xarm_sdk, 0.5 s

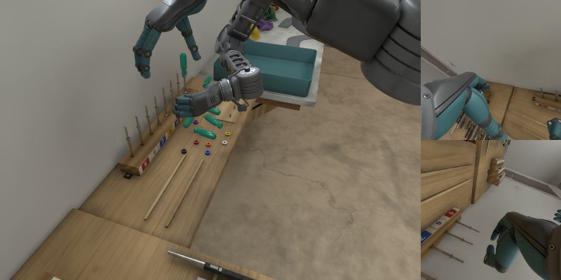R 451 -158 209, 55 -79 -25, 82 57 0, 5, tips 17 33 106, 18 62 108, 6 43 74, -10 40 66. L 514 -8 422, 0 0 -100, -100 0 0, 96, tips 15 12 123, 21 -106 124, 4 -106 125, -13 -107 122. Base. Camera 707 493 667, -38 -66 -65, -87 49 0
right.set_servo_cartesian([451.0, -158.4, 209.3, 180.0, 75.3, 124.8])
right.set_gripper_position(40)
right.move_thumb(17.4, 33.0, 106.2)
right.move_index(18.1, 61.6, 107.6)
right.move_middle(5.9, 43.4, 74.1)
right.move_ring(-9.8, 40.2, 66.1)
left.set_servo_cartesian([514.5, -7.6, 421.8, 179.9, -0.1, -90.0])
left.set_gripper_position(850)
left.move_thumb(15.1, 12.0, 123.1)
left.move_index(21.1, -105.7, 124.2)
left.move_middle(4.0, -106.3, 125.3)
left.move_ring(-12.5, -106.9, 121.6)
base.move(0.0, 0.0, 0.0)

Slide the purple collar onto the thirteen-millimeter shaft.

right.set_servo_cartesian([450.9, -157.6, 209.3, 179.7, 75.3, 124.6])
right.set_gripper_position(39)
right.move_thumb(17.5, 33.1, 106.2)
right.move_index(18.0, 61.2, 107.4)
right.move_middle(5.8, 43.7, 74.5)
right.move_ring(-9.8, 40.2, 65.6)
left.set_servo_cartesian([514.5, -6.8, 421.8, 180.0, 0.0, -90.0])
base.move(-30.3, -25.0, -7.0)
